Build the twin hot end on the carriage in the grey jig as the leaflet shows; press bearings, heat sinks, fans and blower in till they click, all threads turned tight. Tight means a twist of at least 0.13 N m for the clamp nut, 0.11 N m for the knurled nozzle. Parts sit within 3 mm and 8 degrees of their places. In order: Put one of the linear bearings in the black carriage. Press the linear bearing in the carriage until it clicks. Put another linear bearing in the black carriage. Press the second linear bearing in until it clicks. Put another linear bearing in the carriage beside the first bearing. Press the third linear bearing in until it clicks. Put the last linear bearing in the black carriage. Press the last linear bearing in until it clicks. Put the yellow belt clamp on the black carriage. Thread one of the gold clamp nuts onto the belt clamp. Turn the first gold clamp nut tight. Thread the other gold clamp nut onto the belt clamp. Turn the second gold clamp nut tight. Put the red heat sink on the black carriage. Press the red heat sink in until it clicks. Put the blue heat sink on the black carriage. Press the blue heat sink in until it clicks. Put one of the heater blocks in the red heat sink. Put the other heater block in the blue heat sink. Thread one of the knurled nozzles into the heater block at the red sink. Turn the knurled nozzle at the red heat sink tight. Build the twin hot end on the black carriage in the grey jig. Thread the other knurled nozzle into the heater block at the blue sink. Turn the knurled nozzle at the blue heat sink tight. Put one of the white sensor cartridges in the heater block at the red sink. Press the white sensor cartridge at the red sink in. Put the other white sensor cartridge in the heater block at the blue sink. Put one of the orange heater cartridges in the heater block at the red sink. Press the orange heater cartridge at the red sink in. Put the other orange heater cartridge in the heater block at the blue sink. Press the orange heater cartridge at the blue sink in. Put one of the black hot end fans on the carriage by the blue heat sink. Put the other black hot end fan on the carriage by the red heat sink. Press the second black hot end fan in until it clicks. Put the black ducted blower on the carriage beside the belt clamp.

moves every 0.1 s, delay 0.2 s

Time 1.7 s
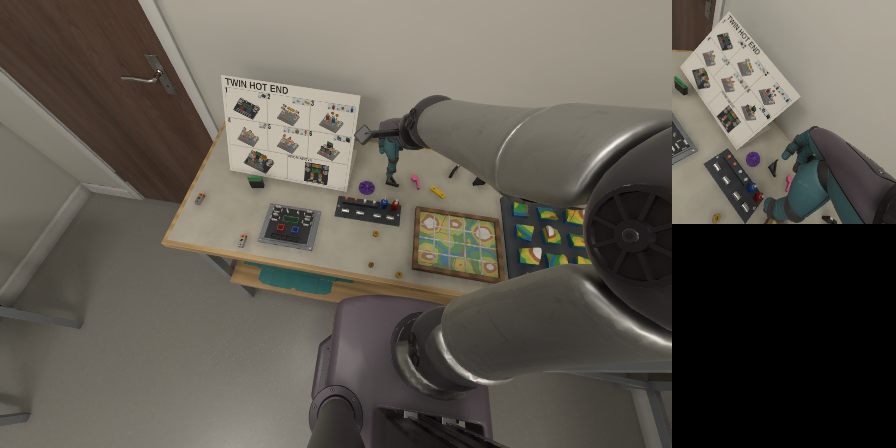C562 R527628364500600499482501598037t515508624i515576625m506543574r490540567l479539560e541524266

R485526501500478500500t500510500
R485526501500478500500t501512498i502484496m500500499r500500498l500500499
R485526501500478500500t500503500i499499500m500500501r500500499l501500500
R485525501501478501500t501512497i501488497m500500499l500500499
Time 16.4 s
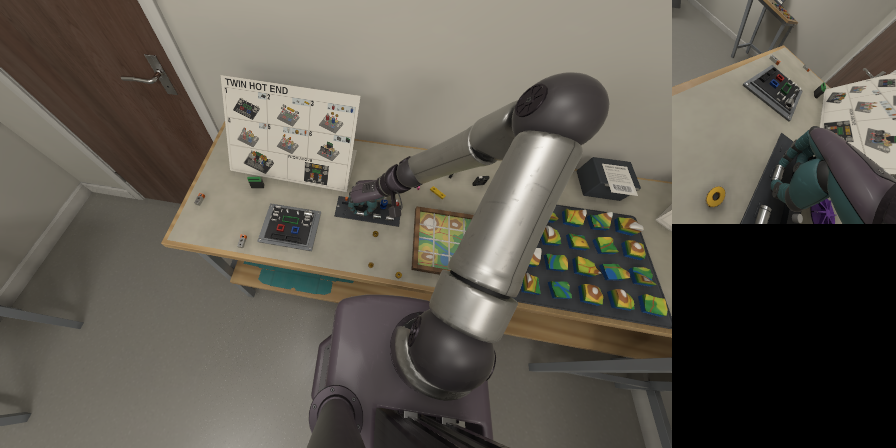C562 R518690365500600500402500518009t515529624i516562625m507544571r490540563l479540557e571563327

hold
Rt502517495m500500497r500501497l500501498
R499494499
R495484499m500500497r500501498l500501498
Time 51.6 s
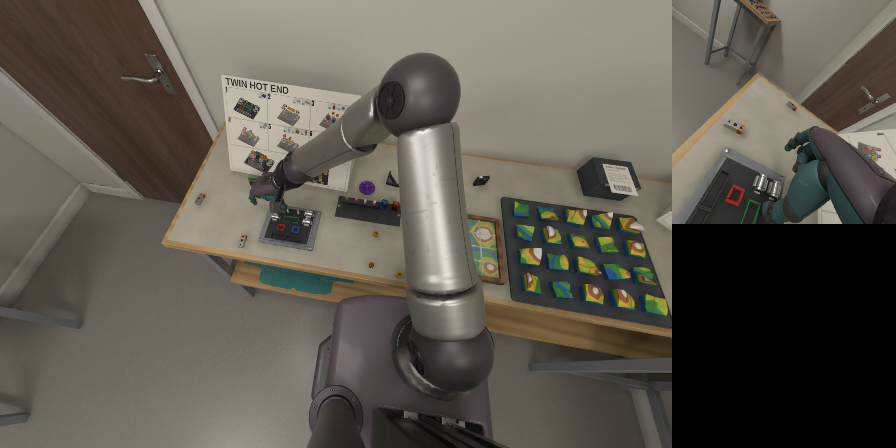C562 R452677359499600501404499527053t515502624i515595626m506543574r490540566l479540559e528557325

R556499508501523499500t501512489i501489486
R557500508501523499500t501513494i501490491
R557501508501523499500i502490497e551505499
R556501508501523499500t501504499i501494499e546505496
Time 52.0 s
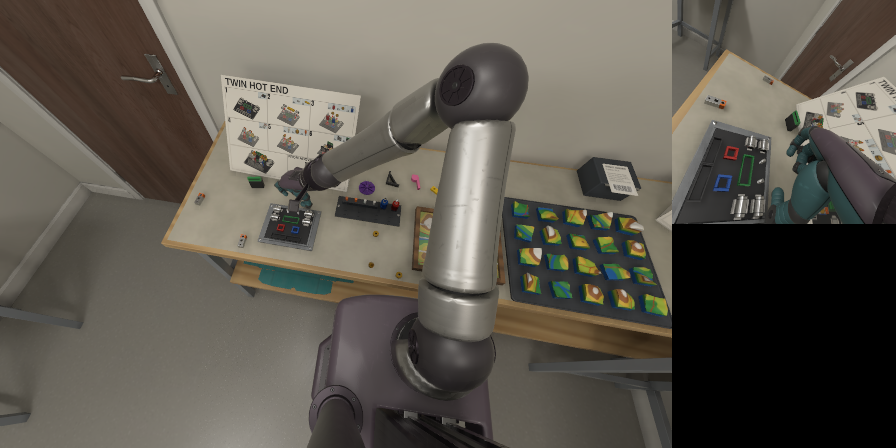C562 R473675363500600502417499556028t516518608i516577609m506543574r490540566l479540559e545555325

R556501508501523499500t500500499i501495499e541503493
R556500509501523499500i500497500e534500490
R556500509500523499500i500498500e530499489
R556500509500523499500t500499500i500499500
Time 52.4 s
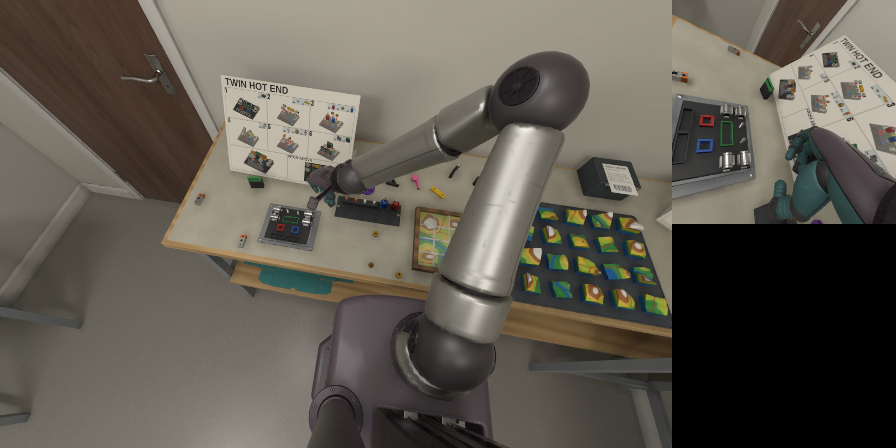C562 R491675370502600503438499578018t517524606i517569607m506543574r490540566l479540559e559556326

R557501508500523498500t500504499i500496498m500500498r500500498l500500499
R556501508501523498500t500501500i500498500m500500499r500500499l500499500
R556500509501523498500t501505499i501495499m500500498r500500498l500500499e517497488
R556500509500523499500t500500501i499502501m500500501r500500501l500500501e516498488
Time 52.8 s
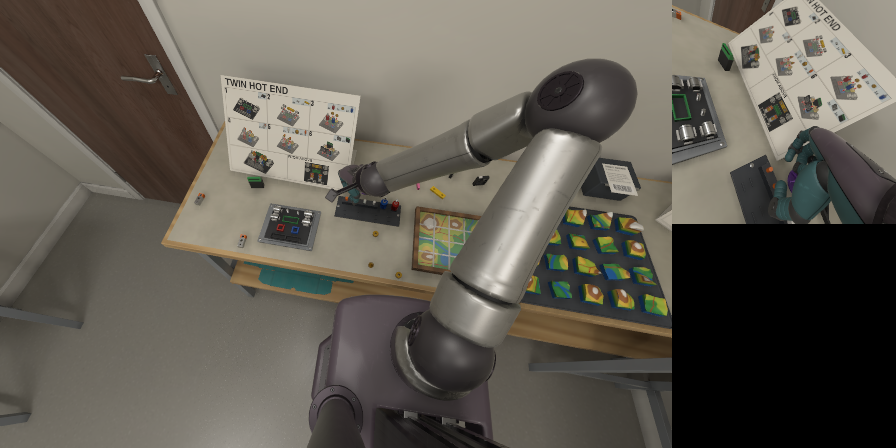C562 R511676373504600502462499593015t517525606i517566607m506543573r490540565l479540559e570555321

R556500509500523499500l500500501e514497489
R556501509500523499500e511497491
R556501509500523498500m500500501e509498492
R556501509500523498500e508498493
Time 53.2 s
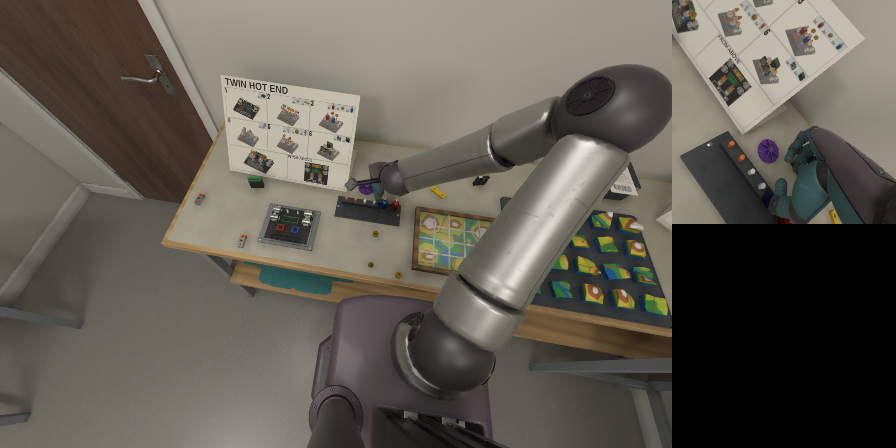C562 R531676377506600501490500600014t517526606i517567608m506543574r490540566l479539559e576554317

R556500509500523498500e507499494
R556499509500523499500e506499495
R556500509500523499500e505501497
R556500509500523499500e506503498
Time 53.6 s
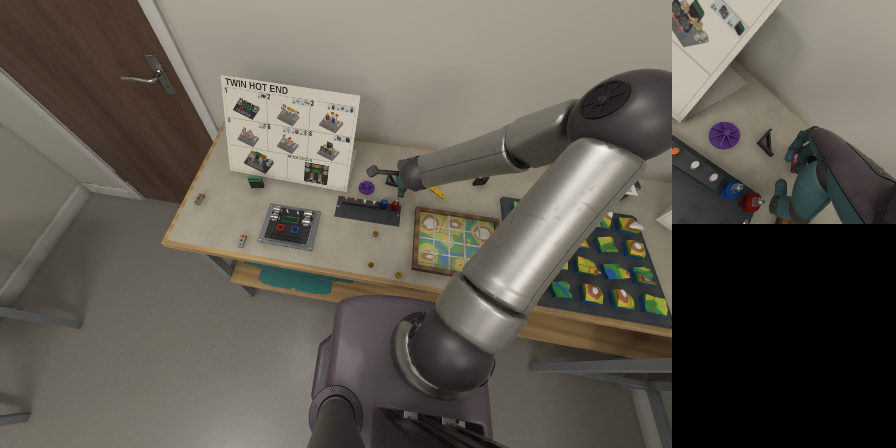C562 R551677380507600499519500598015t517526607i517568608m506543574r490540566l479539560e579553314

R556503509499523498500e507506501
R554507508499523498500
R549517507499523499500
R541527506499522499500
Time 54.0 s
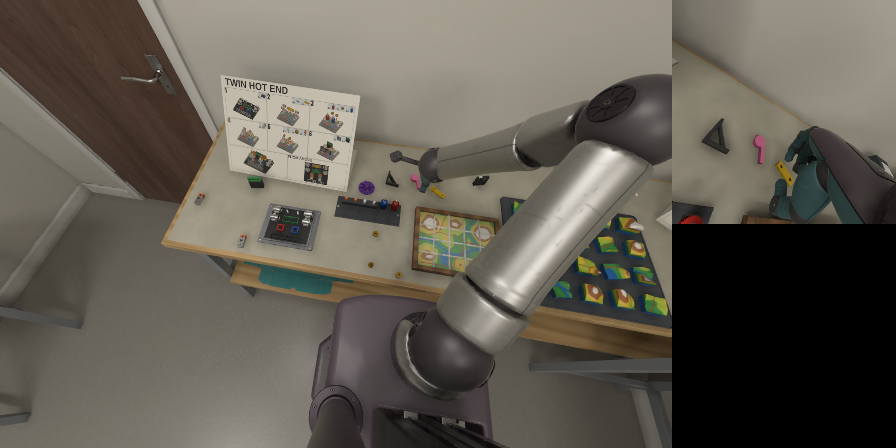C562 R572677384508600496546500589015t517526607i517568608m506543574r490540566l479539560e581554313

R527532504500518499500
R514530502500513499500
R504520500
R501509499500503499500
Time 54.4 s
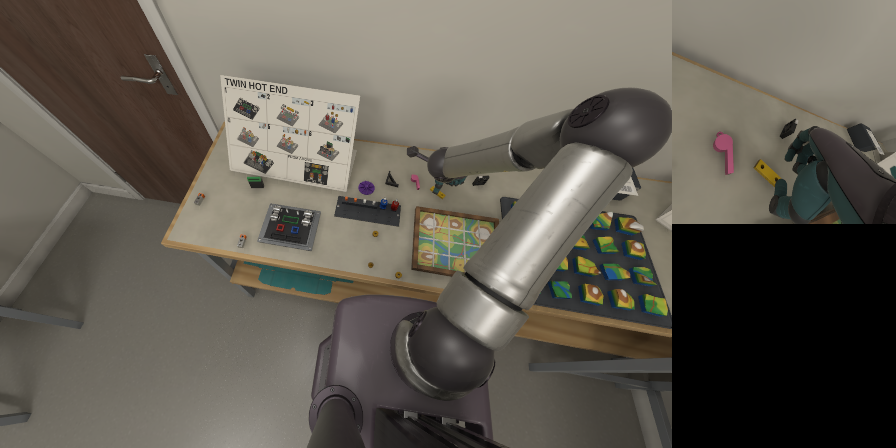C562 R584685386507599493566501575015t517526607i517568608m506543574r490540566l479539560e584562318

hold
hold
hold
hold
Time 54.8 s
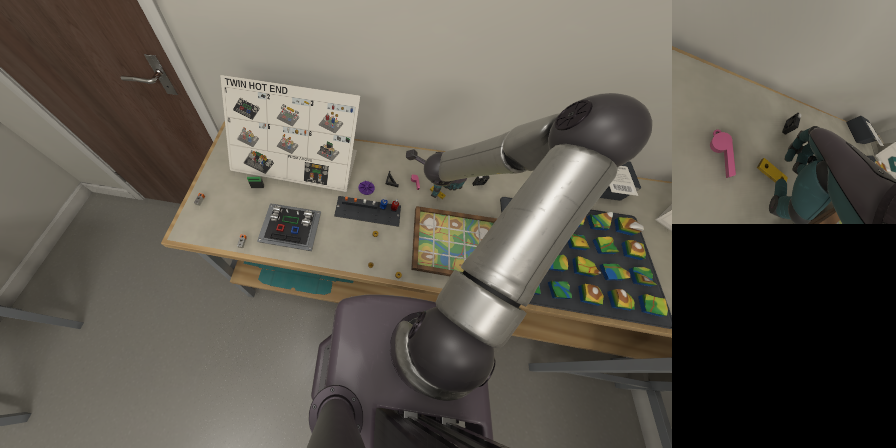C562 R586691386508599492570500571015t517526607i517568608m506543574r490540566l479539560e584566321

hold
R499499500
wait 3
R499507499500502500500
R500514499500504500500
R500518498
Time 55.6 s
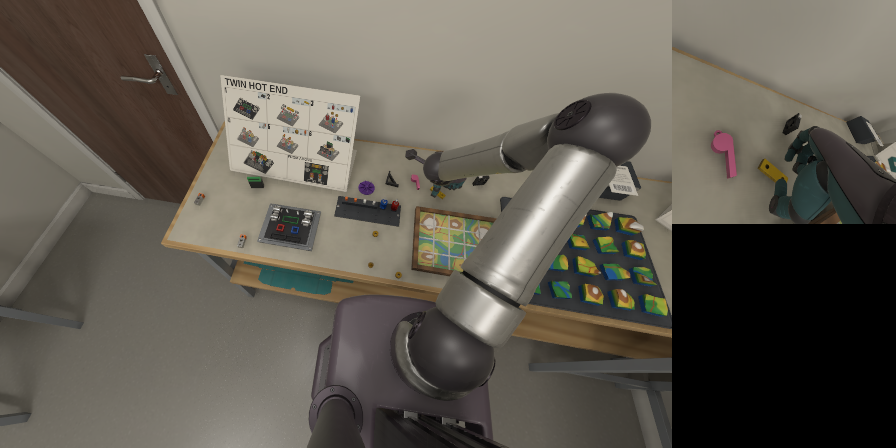C562 R585691386508599492570500571015t517526607i517568608m506543574r490540566l479539560e584566322

R500516498
R500509498e505510503
Re504506501
hold
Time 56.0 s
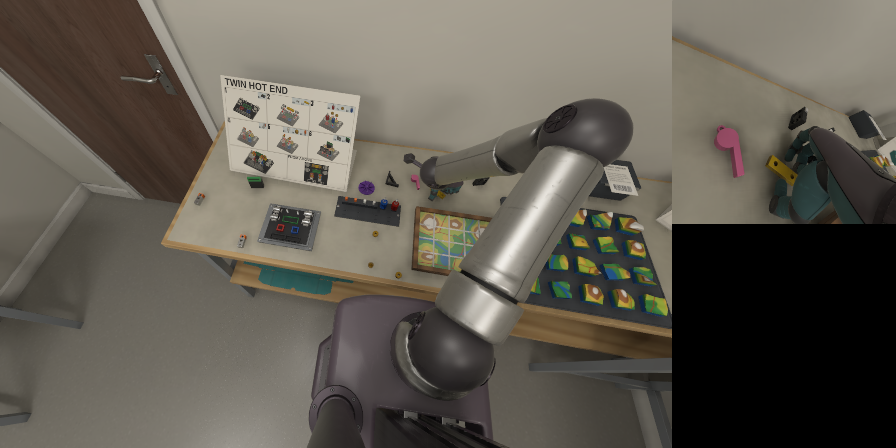C562 R584693382507599492573500568015t517526607i517568608m506543574r490540566l479539560e583567321

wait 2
Rt501505500i501495500
hold
Ri501495500
R500500499i500495500
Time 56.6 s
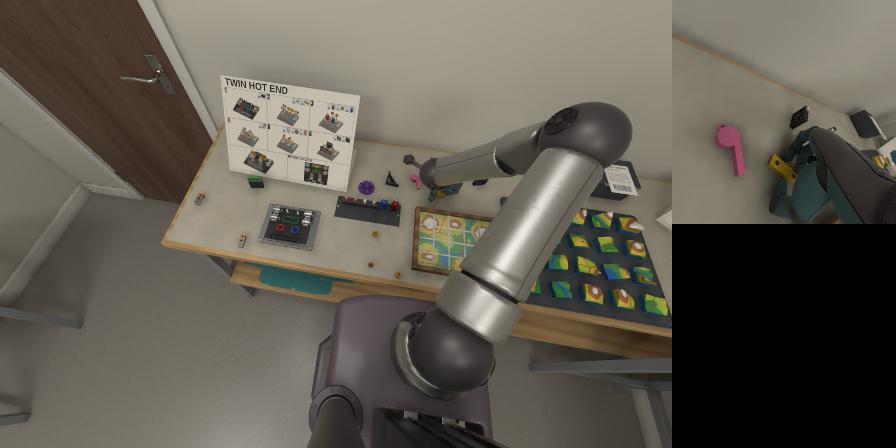C562 R585697386507599492573500568014t517526607i517567608m506543574r490540566l479539560e585572325

Rt500501500i500495500
Rt499497500i500495500
Ri500498500
Rt500502499i500498499m500500499
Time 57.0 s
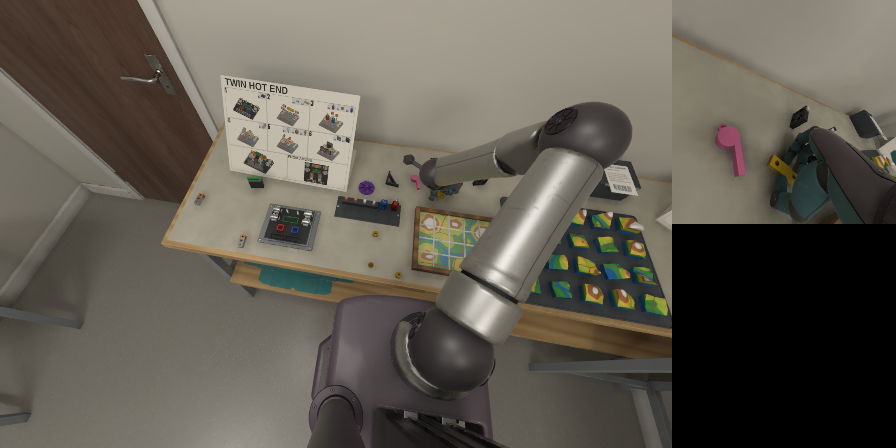C562 R585697386507599492573500569006t518531607i518561608m506543574r490540566l479539560e585572325

Rt501507497i501496497m500500497r500500497l501500497
Rt501510496i501493496
Rt501507497m500500497r500500497
Rt500507497i501492496m500500497r500500497l501500497
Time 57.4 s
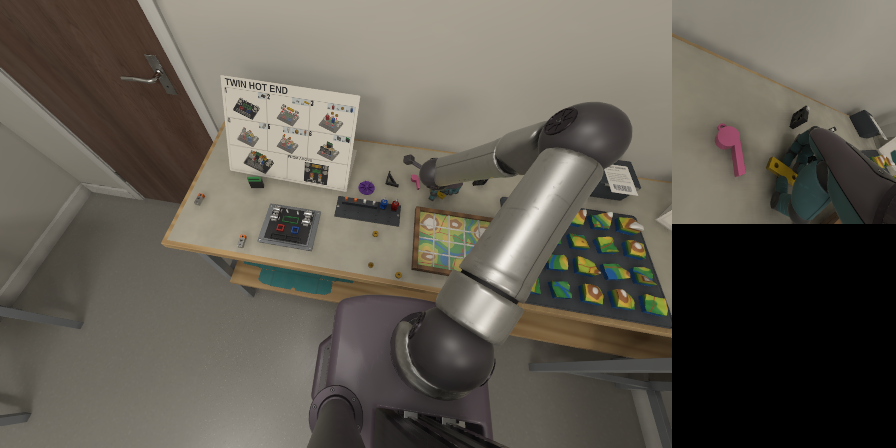C562 R585697386507599492573500569005t517531606i518559607m506543573r490540566l479539559e585572325

Rm500500497r500500497
Rm500500497
Rm500500497r500500497l500500498
hold
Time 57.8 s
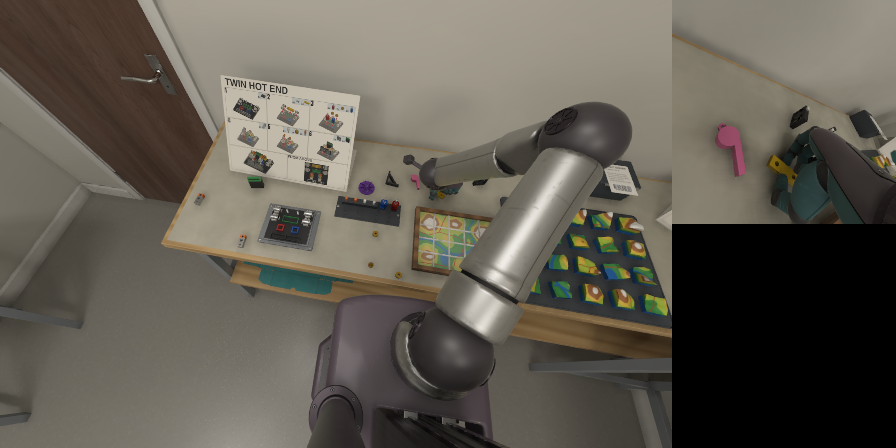C562 R585697386507599492573500569004t518532606i518559608m507543569r490540561l479539555e585572325

R500493499m500500497r500501497l500500498
R499481499500499500500
R494466498501496500500
R486454496500494500500m500501498r499501499l500501499
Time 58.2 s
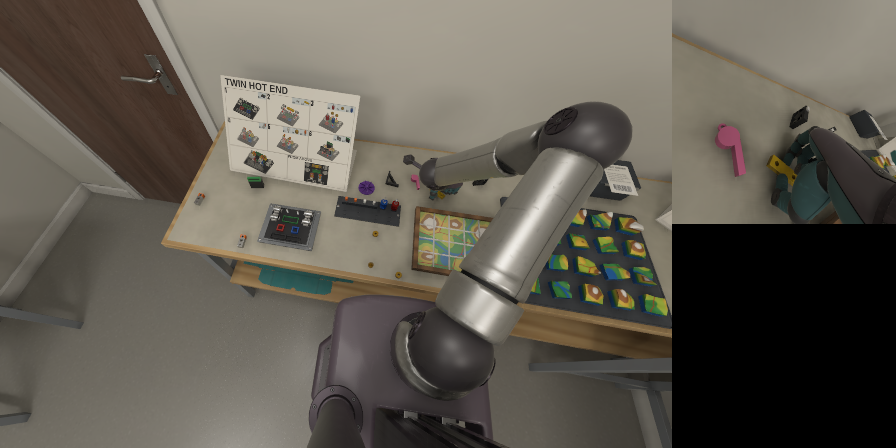C562 R585697386507599492573500569004t518532606i518559608m507544566r491540559l479539553e585572325

R472452494500492500500
R457460492500491500500
R444475490500491500500m500501499r500501499l500501499e480480495
R437487488499491500500e480490503
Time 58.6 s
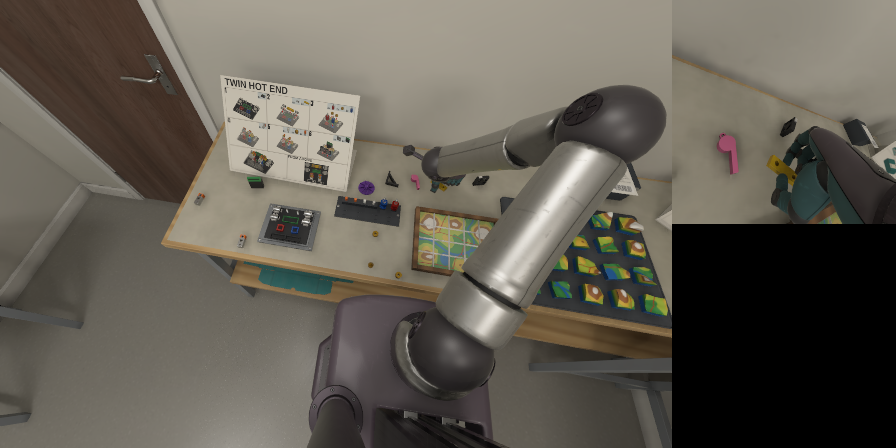C562 R582685385508599493570500572004t518532606i518559608m507544564r490541557l479540552e582560318

R435495487499491500500
R434499487500491500500
R434500487500491500500
R434500488500491500500
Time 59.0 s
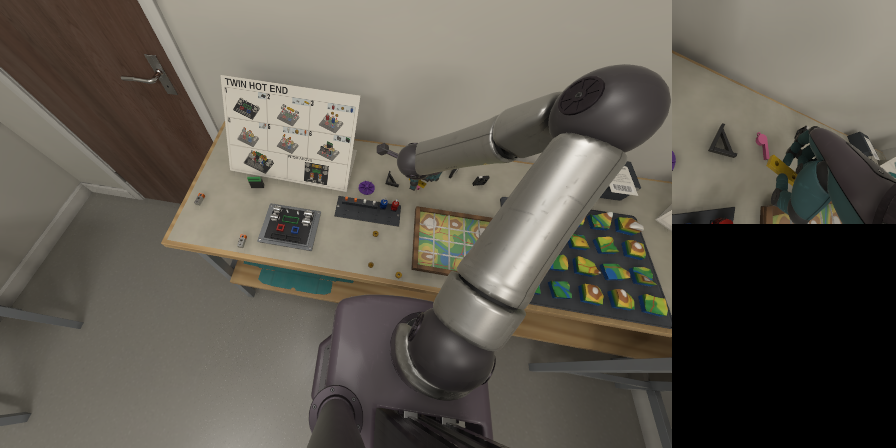C562 R560676381509599493560500580005t518532606i518559608m507545563r490542556l478541551e574554318

R434500488500491501500
R434500487500491501500e473507516
R434499487500491501500e472509516
R435499487500491500500e469510516
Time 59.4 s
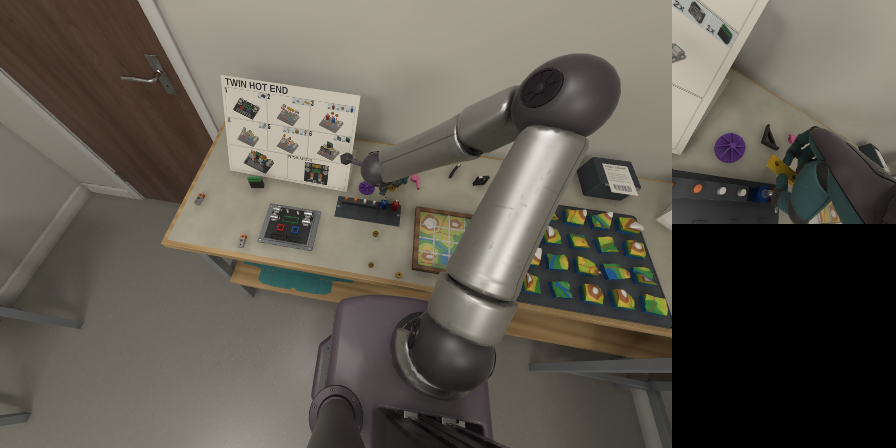C562 R536676377510599495550500586005t518532606i518559608m507545563r490542556l478541551e564555323

R435499487500491500500e466510515
R434500487500491500500e464511514
R434499488500490500500e463512513
R435499487500490500500e462513511
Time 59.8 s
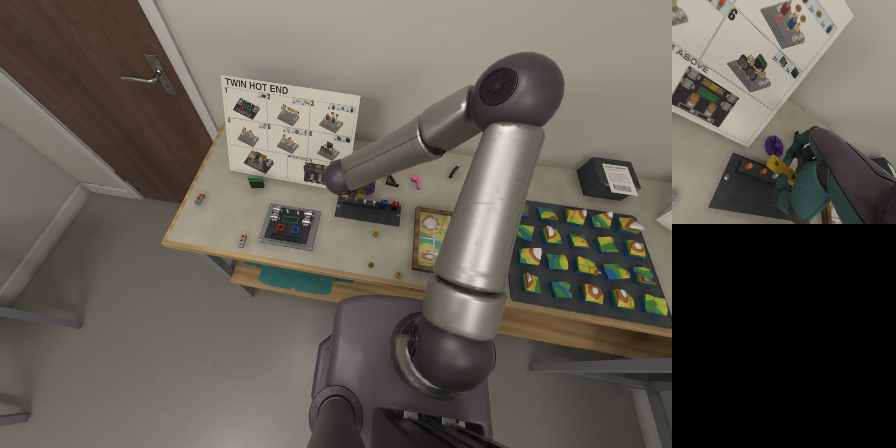C562 R512676373510599496540500592005t518532606i518559608m507545563r490542556l478541551e553558329

R435499487500491500500e461514510
R435501487500491500500e460517509
R439507488500491500500
R445517489500491501500
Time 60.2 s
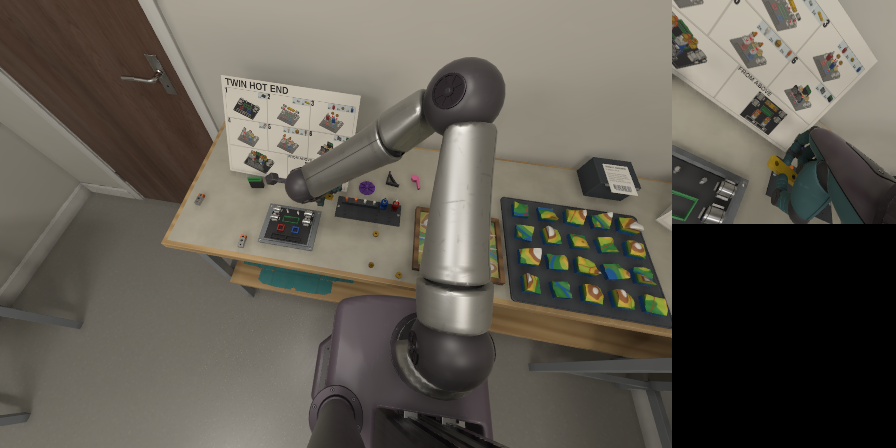C562 R494676367511599497529500596005t518532606i518559608m507545563r490542556l478541551e542563331

R459525491500493501500
R476528494500495500500
R491522497
R499512499
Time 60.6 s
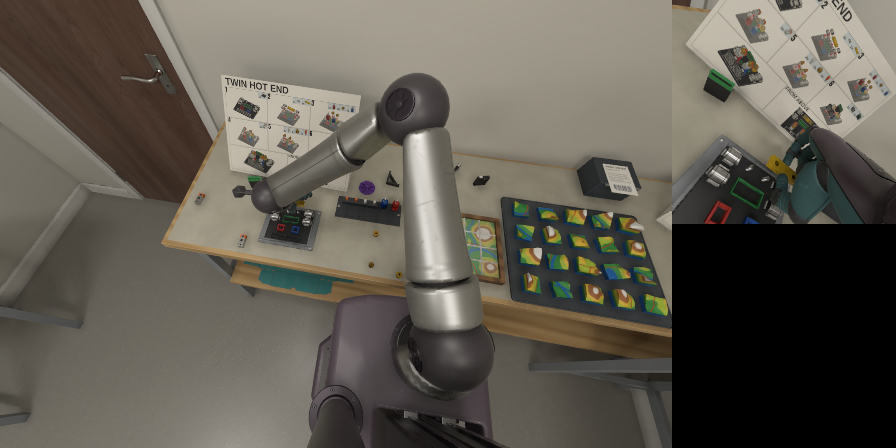C562 R471682362511599498517500598005t518532606i518559608m507545563r490542556l478541551e529571334

Rt499506497i502491495r500501499l500501500
R501500499
hold
hold
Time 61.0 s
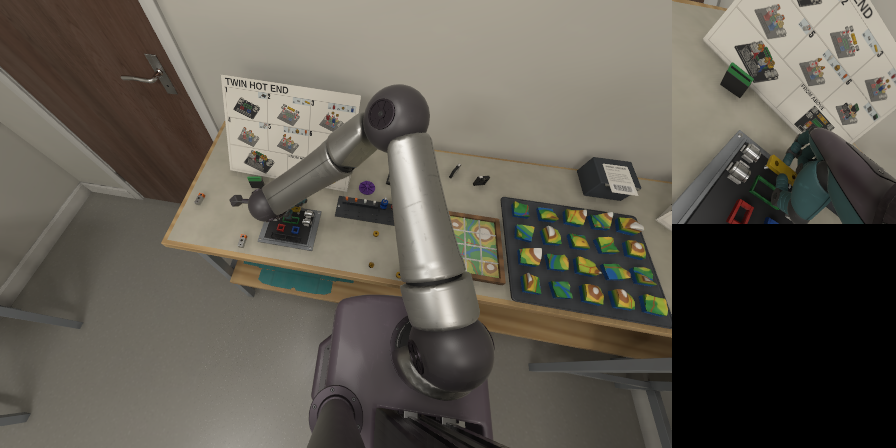C562 R468687362512599498515500599005t518532606i518559608m507545563r490542556l478541551e525575335

hold
hold
R502499499
hold
hold
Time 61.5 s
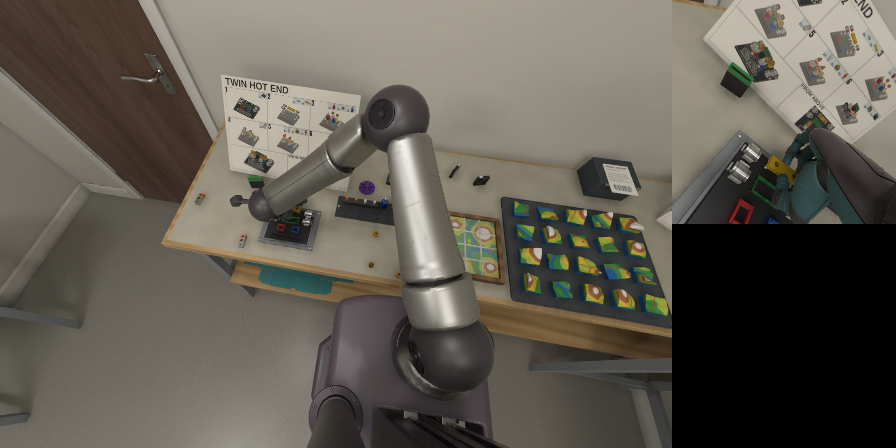C562 R468688362512599498515500599005t517532607i519559608m507545563r490543556l478542551e525575335

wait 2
R501500499501502502500
R501501500501504503500
R502502500501504503500
R501503500
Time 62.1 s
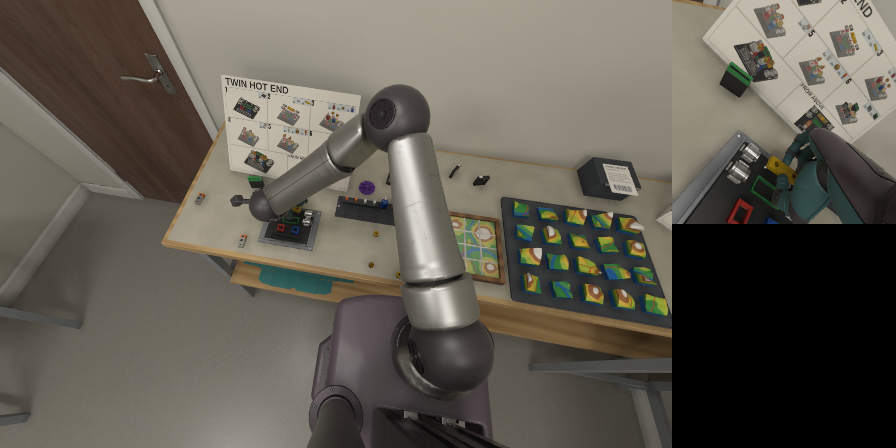C562 R468688362511599498516500599005t517532607i519559608m507545563r490543556l478542551e525575336

R501504499
R501505498
R501505499
R501505499
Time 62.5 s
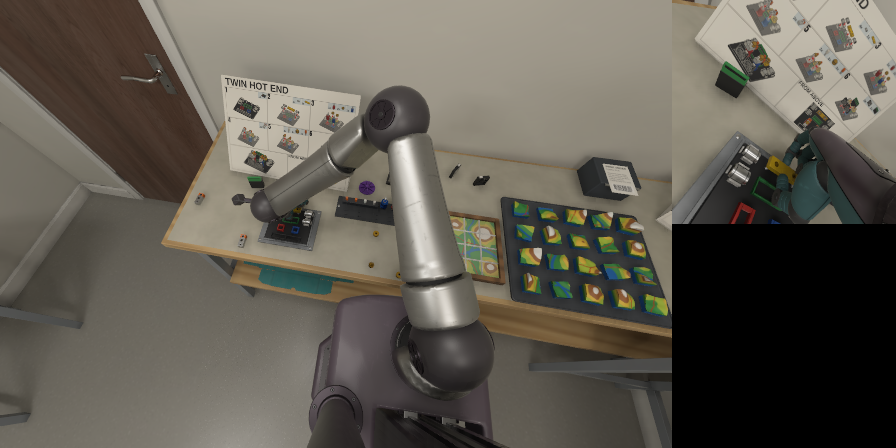C562 R468689362508600499519500598005t517532607i519559608m507545563r490543556l478542551e525576336

R501504499
R501504499
hold
hold
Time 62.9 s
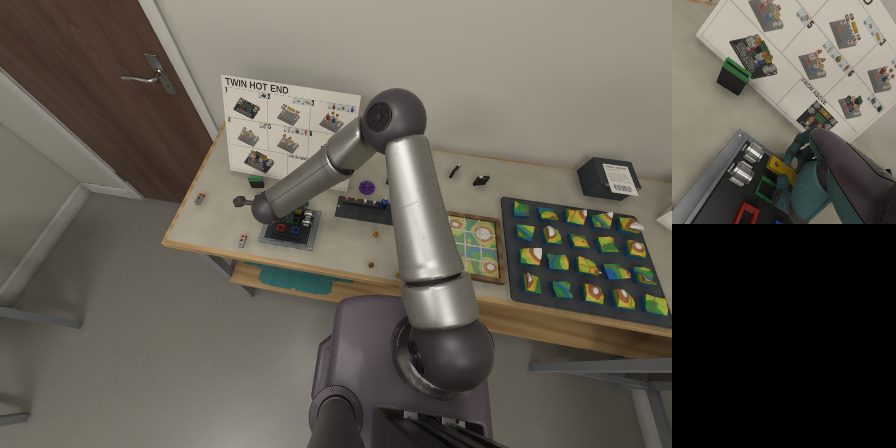C562 R468691362509600499519500598005t517532607i519559608m507545563r490543556l478542551e525577336

hold
Rt500504498i501493496
Rt500501499i500498499
Rt500499500i500501500
Rt500496500i500503500
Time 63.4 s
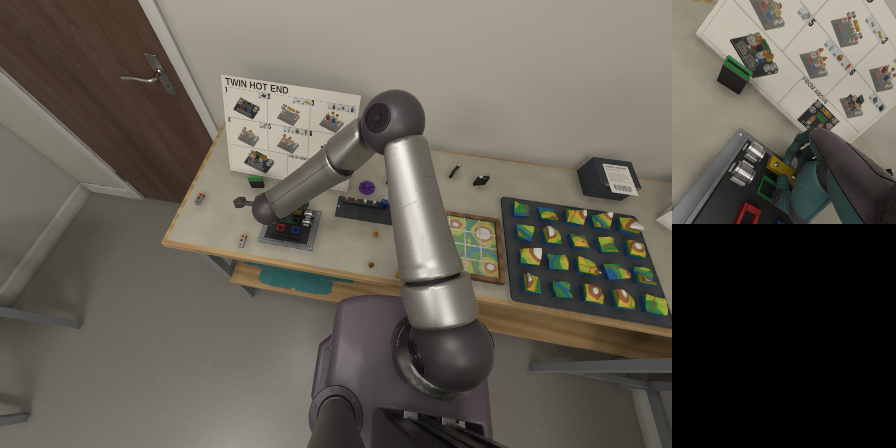C562 R468692362509600499519500598005t517532607i519559608m507545563r490543556l478542551e524578337

Rt500495501i500504500
hold
Rt500497500
hold
